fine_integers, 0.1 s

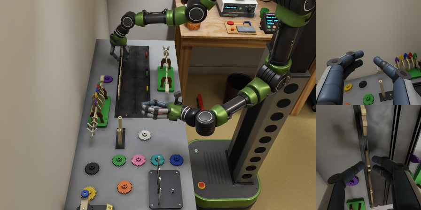R 650 -286 924, -9 10 -99, -100 -1 9, 16, tips 0 -17 145, 12 16 147, -12 16 147. L 526 280 1128, 99 -5 12, -1 -94 -34, 22, tips 0 20 145, 12 -19 147, -12 -19 147. Base. Camera 546 1059 1945, -6 -69 -72, -100 4 5
65012,-28552,92421,-22134,22119,2161,1593,0,-1673,14549,1151,1637,14652,-1152,1622,14681,52577,27959,112753,-19097,3876,-21753,2202,0,2018,14525,1152,-1863,14701,-1151,-1923,14658,0,0,0

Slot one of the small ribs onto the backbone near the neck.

64972,-28589,91771,-22134,22110,2133,729,0,-1177,14549,1151,1143,14652,-1151,1125,14681,52564,27943,112764,-19096,3871,-21757,2183,0,2025,14521,1151,-1854,14706,-1151,-1931,14653,0,-25,-2
